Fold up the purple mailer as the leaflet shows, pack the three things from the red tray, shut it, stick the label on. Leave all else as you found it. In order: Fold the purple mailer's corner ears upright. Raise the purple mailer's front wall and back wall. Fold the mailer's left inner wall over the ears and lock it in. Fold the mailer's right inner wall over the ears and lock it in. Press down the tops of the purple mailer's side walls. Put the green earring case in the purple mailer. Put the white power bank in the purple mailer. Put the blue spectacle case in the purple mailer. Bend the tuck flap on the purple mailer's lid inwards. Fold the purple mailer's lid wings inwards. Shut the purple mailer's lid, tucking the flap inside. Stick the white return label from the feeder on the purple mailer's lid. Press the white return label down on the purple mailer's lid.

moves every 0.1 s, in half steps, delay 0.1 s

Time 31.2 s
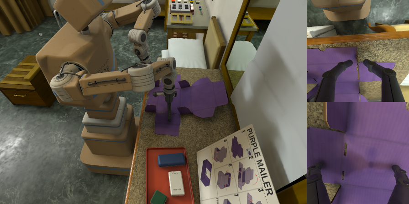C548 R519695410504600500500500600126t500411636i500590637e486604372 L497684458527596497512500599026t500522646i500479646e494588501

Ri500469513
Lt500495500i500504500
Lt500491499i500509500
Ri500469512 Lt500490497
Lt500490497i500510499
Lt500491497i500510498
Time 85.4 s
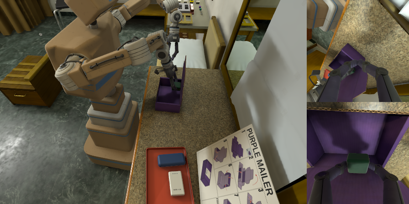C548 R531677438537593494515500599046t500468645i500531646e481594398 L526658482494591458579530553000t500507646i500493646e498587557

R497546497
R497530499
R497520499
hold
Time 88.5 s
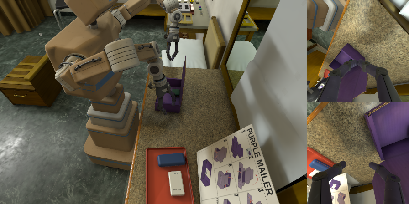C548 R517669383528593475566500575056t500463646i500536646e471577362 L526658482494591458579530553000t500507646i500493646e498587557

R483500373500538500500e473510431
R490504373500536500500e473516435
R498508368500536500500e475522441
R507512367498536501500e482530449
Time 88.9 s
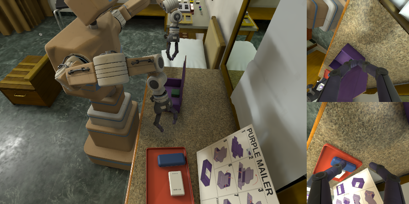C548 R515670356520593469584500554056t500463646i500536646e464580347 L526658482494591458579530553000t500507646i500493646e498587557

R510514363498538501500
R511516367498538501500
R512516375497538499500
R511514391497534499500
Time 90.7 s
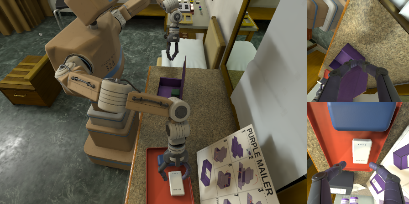C548 R519678306502593463600500506056t500463646i500536646e467595340 L526658482494591458579530553000t500507646i500493646e498587557

hold
R499500503t500495500i500505500
R508520503i500506500
R514542503e525550514
R511546502
R503540501
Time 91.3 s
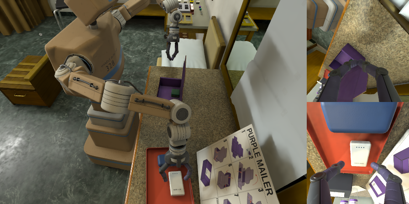C548 R521683307502593463600500506066t500458646i500541646e469600342 L526658482494591458579530553000t500507646i500493646e498587557

R499528503
R496520501
R498510501
hold
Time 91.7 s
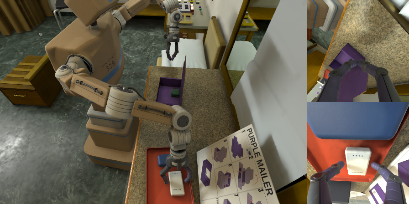C548 R521691307502593463600500506067t500458646i500542646e471605342 L526657482494591458579530553000t500507646i500493646e497587557

hold
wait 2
R496496501
R496494500
hold
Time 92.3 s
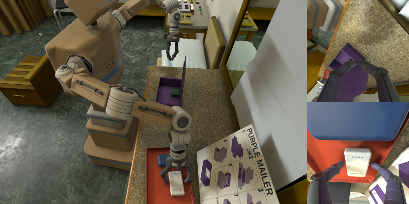C548 R522691306502593463600500506067t500458646i500542646e471605342 L526658482494591458579530553000t500507646i500493646e497587557

hold
hold
Rt500511500i500489500
Rt500512500i500488500
Rt500503500i500497500
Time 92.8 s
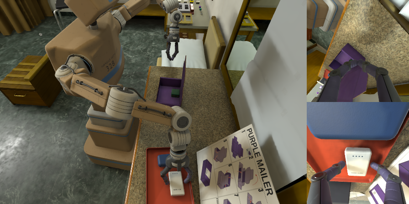C548 R521690306502593463600500506053t500466646i500535646e470605342 L526658482494591458579530553000t500507646i500493646e497587557

Rt500502499i500495499
Rt500509498i500485497
Rt500516497i500476494
hold
Rt500518496i500475494
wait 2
R496488501
R496466501
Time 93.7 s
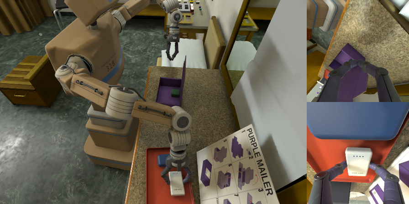C548 R521690306502593463600500506050t500467646i500534646e470605342 L526658482494591458579530553000t500507646i500493646e497587557

R492444514500498500500
R487426537500490500500
R481428561500480500500
R474446578500472500500
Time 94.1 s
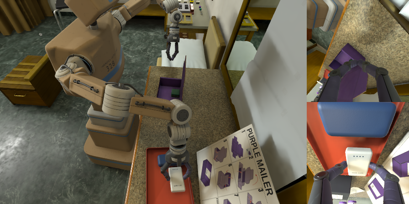C548 R521681310503593463600500509050t500467646i500534646e468598340 L526658482494591458579530553000t500507646i500493646e497587557

R469464591500466500500e471460486
R463470604500464500500e475454497
R457474615501462502500e484454508
R457480622501462502500e494452524
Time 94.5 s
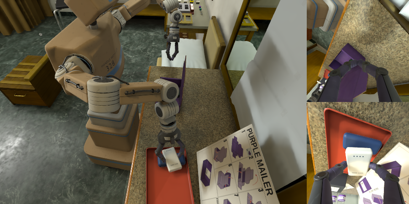C548 R514672331514592464594499535050t500467646i500534646e459586337 L526657482494591458579530553000t500507646i500493646e498587557

R459482627501462502500e505456535
R462484628501464502500e515464544
R469488630503464501500e525472553
R482490625503464501500e526464567
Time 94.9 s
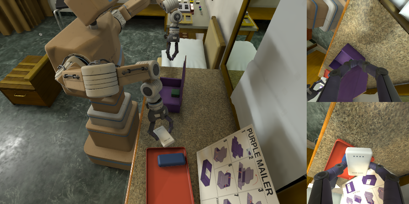C548 R507669353522592468583500556050t500467646i500534646e460579343 L526658482494591458579530553000t500507646i500493646e498587557

R493492621501462502500e529468575
R502494617501462502500e531482574
R509496612503462501500e530496568
R512496609503462501500e526498563
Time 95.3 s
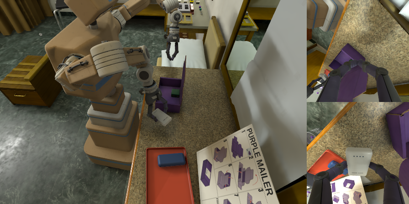C548 R506667381530592476563500578050t500467646i500534646e467572361 L526658482494591458579530553000t500507646i500493646e498587557

R512496609501462502500e526500567
R512496609501462502500e521504567
R518500607502464499500e521510565
R525504608502464499500
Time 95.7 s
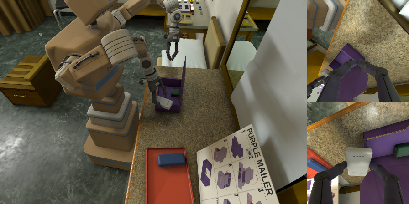C548 R509667402533593483542501591050t500467646i500534646e471572372 L526658482494591458579530553000t500507646i500493646e498587557

R530508600502464499500
R531512580502470499500
R526510552502478499500
R512504521
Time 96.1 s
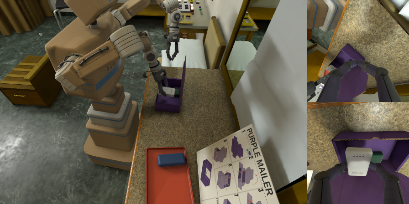C548 R516670424536593493517501598050t500467646i500534646e475577386 L526658482494591458579530553000t500507646i500493646e498587557

hold
R497496497
hold
hold
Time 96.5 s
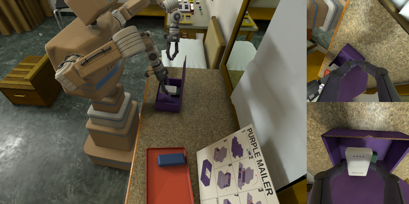C548 R517670426536593494515500599050t500467646i500534646e475577386 L526658482494591458579530553000t500507646i500493646e498587557

hold
R499498496 Li500504499
R498498494
Li500504498
hold
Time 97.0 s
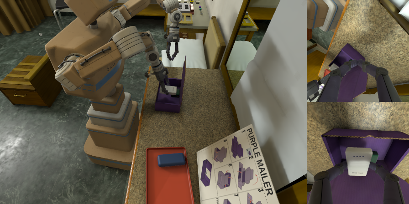C548 R517670425537593495515500599050t500467646i500534646e475577386 L526658482494591458579530553000t500507646i500494646e498587557

hold
R504518499
R507542497
R506562498
R499566498
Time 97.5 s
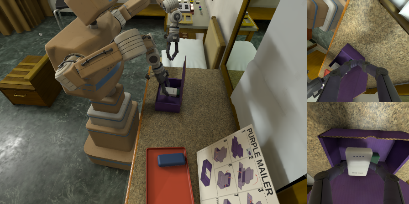C548 R519675425536593494515500599050t500467646i500534646e477581386 L526658482494591458579530553000t500507646i500494646e498587557

R497558499
R497544499
R497530499
R495520498
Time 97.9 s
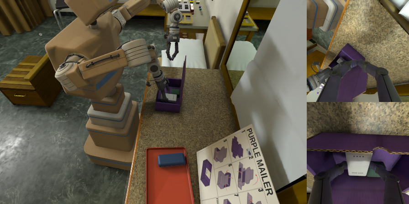C548 R519687425536593494515500599050t500467646i500534646e481590388 L526658482494591458579530553000t500507646i500494646e498587557

hold
R497500499
hold
hold
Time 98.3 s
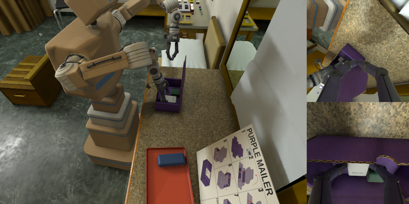C548 R519691425537593494515500599050t500467646i500534646e482592388 L526658482494591458579530553000t500507646i500494646e498587557

Rt500513497i500480495
Rt500504499i500493499
Rt500499500i500501500
Rt500497500i500503500 Li500503499
Rt500496500i500504500
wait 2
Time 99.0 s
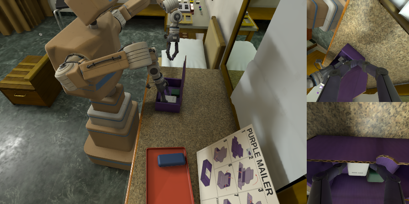C548 R519690425537593494515500599059t500462646i500538646e482592388 L526658482494591458579530553000t500507646i500493646e498587557

Rt500498500
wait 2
R497494499
R497472499
R497446499
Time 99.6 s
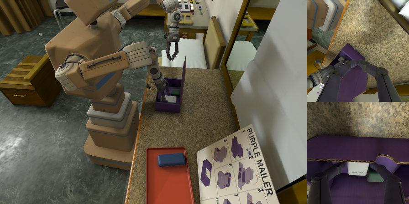C548 R519688425537593494515500599061t500461646i500538646e481590388 L526658482494591458579530553000t500507646i500493646e498587557

R494420500e477444492
R487410494500498500500
R474426467500496500500
R463454433500494500500
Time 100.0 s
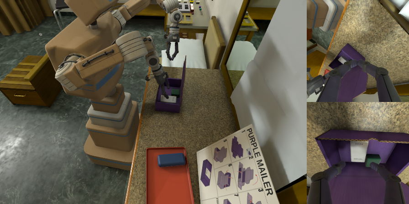C548 R517674425537593495514500599061t500461646i500538646e477581386 L526658482494591458579530553000t500507646i500493646e498587557

R458476390500494500500
R459488361498494501500e459488366
R464496345499492503500e441500351
R471502346499490503500e428518352
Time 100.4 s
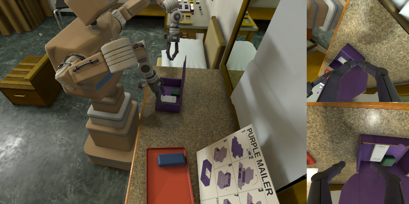C548 R509669397537593497508500600061t500461646i500538646e467575356 L526658482494591458579530553000t500507646i500493646e498587557

R478506341500490500500e411534352
R483508339500492500500e398558357
R502512338500492500500e402576384
R524516339498492501500e420582415
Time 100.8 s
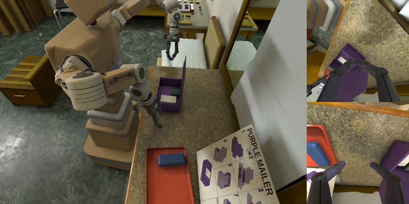C548 R506671363537593501501499600061t500461646i500538646e446587326 L526658482494591458579530553000t500507646i500493646e498587557

R535518352497492499500
R534518367497494499500
R527516391497494499500
R519512422497496499500
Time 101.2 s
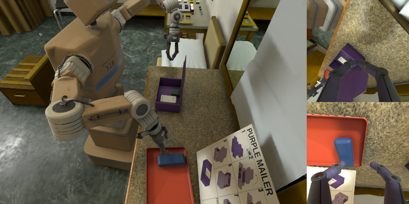C548 R513675338537593503496499600061t500461646i500538646e438596319 L526658482494591458579530553000t500507646i500493646e498587557

R509506458497498499500e506520498
R503500486e506512500
hold
hold
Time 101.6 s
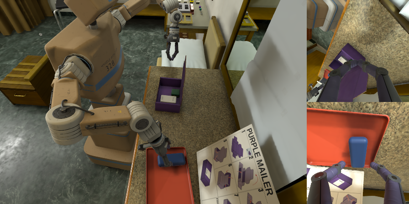C548 R514677330537593503494500600061t500461646i500538646e436599318 L526657482494591458579530553000t500507646i500493646e498587557

hold
hold
R500496504
R500496506
R498496507
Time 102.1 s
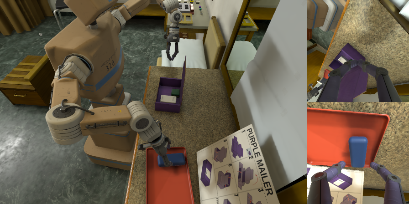C548 R515677330537593502494500600061t500461646i500538646e437599318 L526658482494591458579530553000t500507646i500493646e498587557

hold
hold
R498496501
R501506502t500497500i500503500
R508530503500498500500
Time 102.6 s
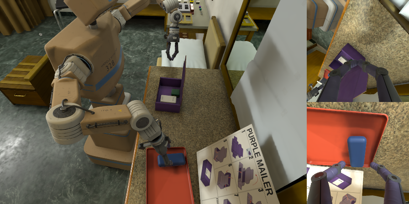C548 R515677330537593502494500600061t500460646i500539646e437599318 L526658482494591458579530553000t500507646i500493646e498587557

R512548504
R508544503
R501534502 Li500504498
R498524501
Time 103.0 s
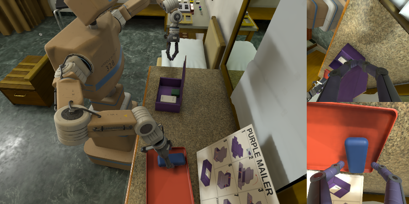C548 R517686331537593503493500600066t500458646i500541646e440603318 L526658482494591458579530553000t500507646i500493646e498587557

R498516501
hold
hold
hold
